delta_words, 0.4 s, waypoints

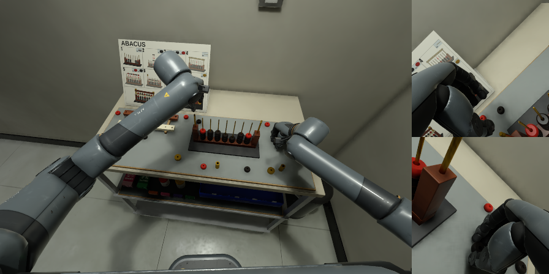R 292 606 449, 0 100 2, -5 -2 100, 16, tips 16 29 124, 25 61 126, 6 63 125, -13 40 64. L -37 447 507, 0 100 0, -31 0 -95, 34, tips 17 -21 123, 26 -72 125, 6 -72 125, -13 -40 66. Camera 635, 0 79 62, 100 0 0

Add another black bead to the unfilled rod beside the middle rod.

R right 1 down 4 tipnear 1 close 15t501507499i500495499m500498499r500501496 L left 41 down 45 away 64 cw 6 open 1t500501500i500500500m500500500r500500501
